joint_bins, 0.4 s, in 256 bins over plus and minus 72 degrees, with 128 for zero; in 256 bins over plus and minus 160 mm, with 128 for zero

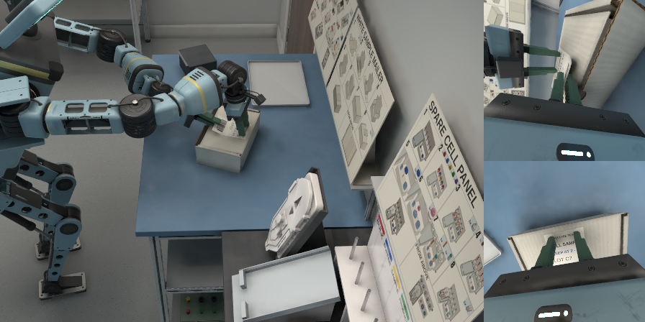R joints 122 23 -85 44 78 -87 55, 724 -298 95, 18 -11 -98, -56 -83 -1, 36. L joints 105 -12 -88 64 7 -44 -16, 647 -248 93, 79 -54 -30, -25 17 -95, 6. Torso joints 352. Base. Camera 272 -1563 1318, 23 66 -72, 95 -31 3

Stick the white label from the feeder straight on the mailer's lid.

128 128 128 128 128 128 128 83 127 133 128 140 126 121 129 19 128 128 128 128
